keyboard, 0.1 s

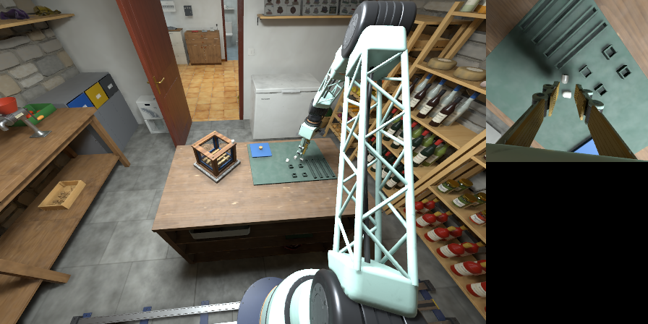R 409 780 825, -1 100 -1, -69 -1 -72, 38. Base. Head -5 47. Camera 1707, 0 73 69, 100 0 0

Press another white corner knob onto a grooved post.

> d1 f1
